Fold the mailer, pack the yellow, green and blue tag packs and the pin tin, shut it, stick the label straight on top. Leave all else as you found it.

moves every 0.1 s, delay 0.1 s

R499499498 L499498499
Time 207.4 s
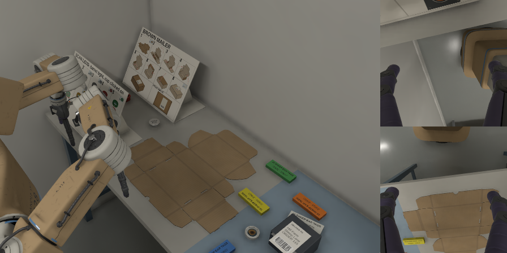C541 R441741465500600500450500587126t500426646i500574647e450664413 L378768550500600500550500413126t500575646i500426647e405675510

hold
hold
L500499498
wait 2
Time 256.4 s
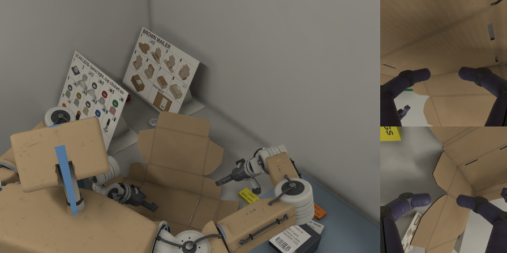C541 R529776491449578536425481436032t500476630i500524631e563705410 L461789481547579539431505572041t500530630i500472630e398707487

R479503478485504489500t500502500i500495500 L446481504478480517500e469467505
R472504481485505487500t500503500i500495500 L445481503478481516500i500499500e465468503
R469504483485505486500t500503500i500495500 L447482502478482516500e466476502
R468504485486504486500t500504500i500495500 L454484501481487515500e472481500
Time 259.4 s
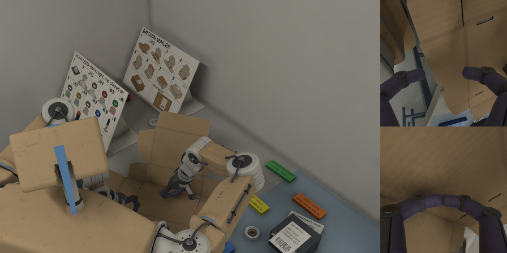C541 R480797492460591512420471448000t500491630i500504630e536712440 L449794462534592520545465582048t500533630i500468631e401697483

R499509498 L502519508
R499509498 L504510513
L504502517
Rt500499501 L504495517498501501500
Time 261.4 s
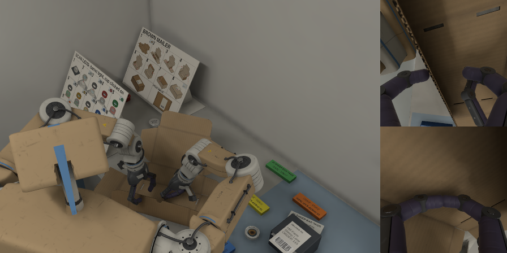C541 R480799493461591514419474448000t500493628i500503629e536713440 L458788483515598491554499584042t500533630i500475628e396696485

Rt500505497i500490493 L476476496497485496500i500500501
Rt500500499i500496497 L481477499497484495500i500498501
Rt500497501i500501500 L486483500498488496500i500494502
L492490499498493498500i500493502e487496501
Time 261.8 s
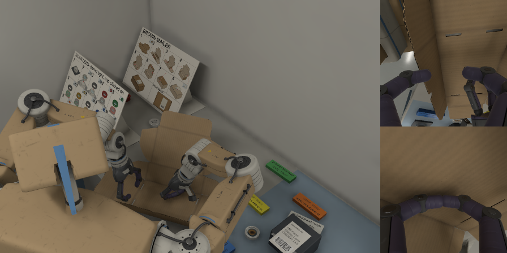C541 R480799493461591514419473448000t500493627i500504629e536713440 L449779481523597492537499593040t500533630i500476628e381692490

Rt500497502i500501500 L497495499499497500500i500494502e496495499
Li500496501
hold
Ri500499500
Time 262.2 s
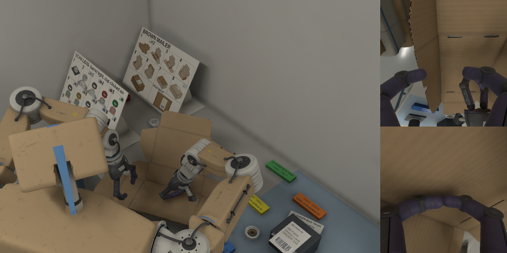C541 R480799492461591514419473447000t500492626i500506629e536713440 L447776481525597493531500595047t500533630i500469631e378690490

Rt500504499i500489493
Rt500510494i500480484
Rt500512492i500478481
Rt500508495i500484488
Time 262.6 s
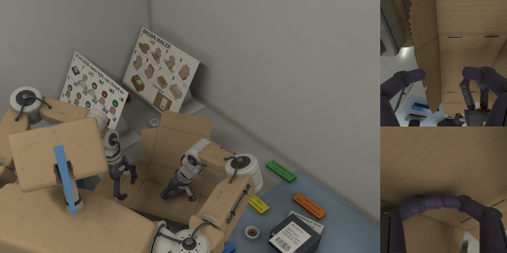C541 R480799493461591514419473448000t500492626i500503627e536713440 L447776481525597492531500595048t500533630i500468631e378690490

Rt500504498i500490494 L500499498
Rt500501500i500496498
Rt500496503i500502502 L500499499
Rt500495503i500503502 L499499500500499500500
L492499501500494502500
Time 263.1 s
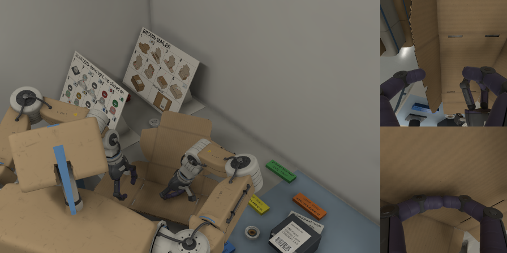C541 R480799492461591514419473447000t500492626i500505629e536713440 L447776481525597492531500595048t500533630i500468631e378690490

Rt500496503 L483498503500487504500
Rt500503499i500491493 L471498507499478508500
Rt500510495i500481485 L460498509499470511500
Rt500513492i500477480 L456498510499467512500
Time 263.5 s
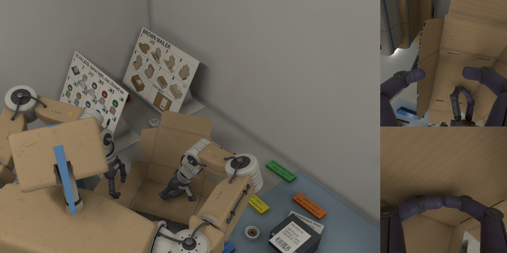C541 R480799492461591514419473447000t500492625i500505627e536713440 L437776483518598497505502600048t500533630i500468631e375689490

Rt500509495i500482487 L456498509499466512500
Rt500506497i500488492 L459503506498465510500
Rt500502500i500493497 L465509501498465507500e486499500
Rt500498502i500499500 L473517495498465503500e488501500
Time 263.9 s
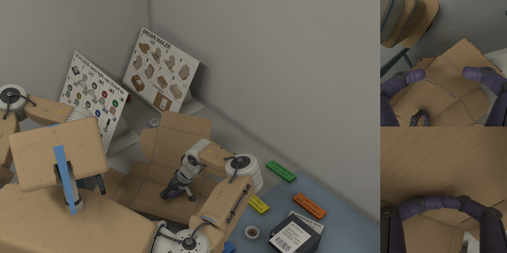C541 R480799493461591514419473447000t500492625i500504627e536713440 L419777487504600500455502589048t500533630i500468631e367689490

Rt500495504i500504503 L478521490498464501500
Rt500495503 L480524488498464499500
L483524487498466498500
Rt500500502i500495498 L491522482498473498500
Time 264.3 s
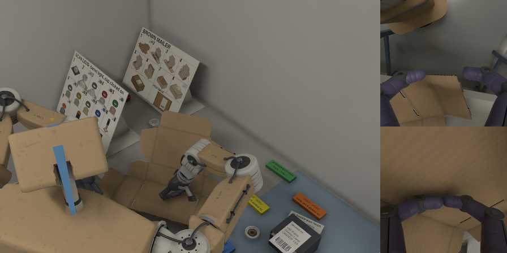C541 R480799492461591514419473447000t500491625i500507629e536713440 L409787483504600499416504554048t500533630i500468631e360693491

Rt500507498i500484489 L502518480499483499500
Rt500514493i500476480 L515511483500491500500
Rt500512493i500479482 L523505489
Rt500508495i500485489 L521500499
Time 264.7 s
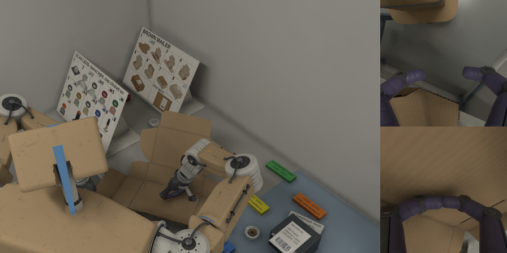C541 R480799493461591514419474448000t500493625i500503627e536713440 L412794476505600499406505533048t500533630i500468631e362700493

Rt500504498i500490494 L516497509e512497499
Rt500500501i500496498 L511496517e505495499
Rt500496503i500502502 L509495521
Rt500495503i500504502 L510497522
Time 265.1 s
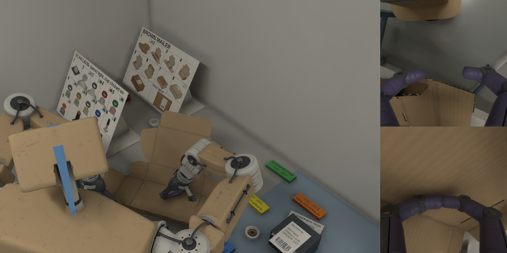C541 R480799492461591514419473447000t500492626i500504627e536713440 L418793481505600498406505533048t500533630i500468631e369699493

L513499522500500500500
Rt500496503 L518501519
Rt500504499i500489493 L521501514
Rt500511495i500479485 L522497504
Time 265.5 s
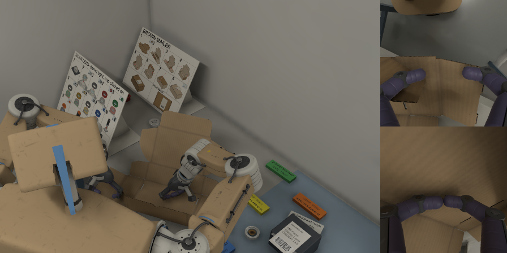C541 R480799492461591514419474448000t500491625i500507629e536713440 L425793490505600498406506533048t500533630i500468631e372699493

Rt500514492i500476480 L522493495i500499500
Rt500510495i500481486 L522493489
Rt500506497i500487492 L521497488
Rt500502499i500493496 L520503488
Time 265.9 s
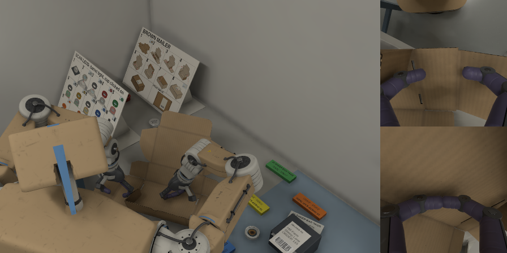C541 R480799493461591514419473448000t500493625i500503627e536713440 L434792488505600498406506533048t500533630i500468631e381699492

Rt500498502i500498500 L519507488
Rt500495503i500503502 L518508486
Ri500503502 L513507488
L499501504e500500500
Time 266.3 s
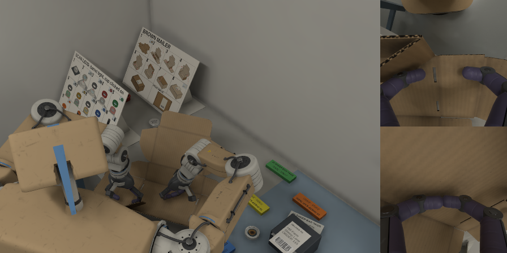C541 R480799492461591514419473447000t500491625i500505629e536713440 L442795483505600498406505533048t500533630i500468630e389702490

Rt500499502i500497498 L484494521e484492504
Rt500507497i500485489 L473491528
Rt500512492i500477480 L469491527
Rt500511493i500480483 L475493520
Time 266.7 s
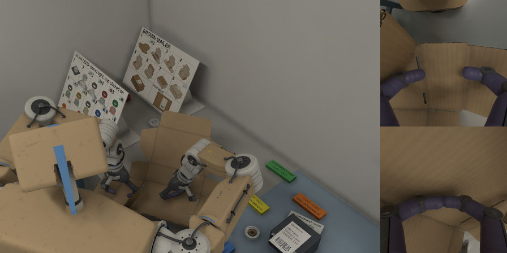C541 R480799493461591514419473447000t500492625i500504627e536713440 L435793492505600498406506533049t500533630i500468630e384700491

Rt500507496i500486490 L483495512
Rt500503499i500491495 L491497505
Rt500500501i500496499
Rt500496503i500502502
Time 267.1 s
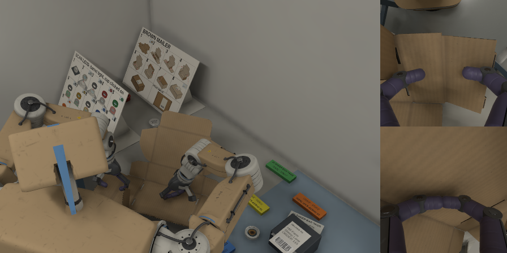C541 R480799492461591514419473448000t500492625i500504627e536713440 L429792497505600498406506533049t500533630i500468630e376699492

Rt500495504i500504503
Rt500495503
L499499501
Rt500503499i500490493 L496498507500498501500
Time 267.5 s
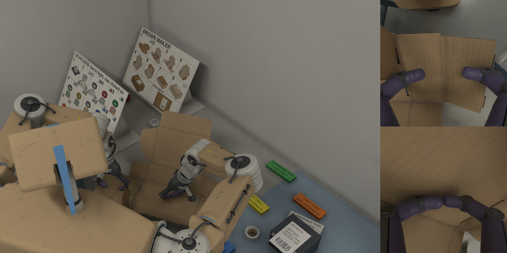C541 R480799492461591514419473447000t500491625i500507629e536713440 L429792497505600498406505533049t500533630i500468630e377699492

Rt500510495i500480484 L491498515500496502500
Rt500513492i500476479 L485498528501494502500
Rt500510495i500482486 L481497539502491502500
Rt500506498i500488493 L486497543505490501500
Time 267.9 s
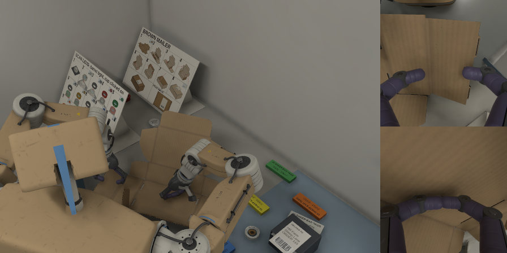C541 R480799493461591514419473447000t500492625i500503626e536713440 L424791507503600499404503526049t500533630i500468630e375699492

Rt500502500i500493497 L495498545509490500500
Rt500498502i500499500 L504500547513491498500
Rt500495504i500504503 L512501547515492496500e514507499
L517505539512494496500e520510498
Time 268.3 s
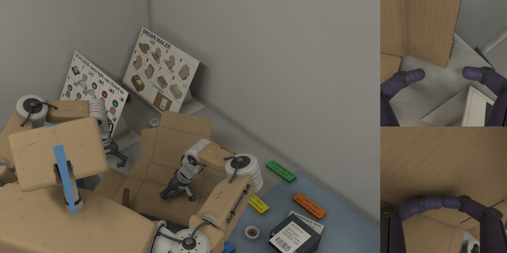C541 R480799492461591514419473448000t500492625i500504627e536713440 L423791527504599513401502512049t500533630i500468630e377700493

L522507530509497497500
Rt500500502i500495498 L526507516506505498500
Rt500507498i500484489 L527505503503512499500
Rt500513493i500476480 L522502493501513499500
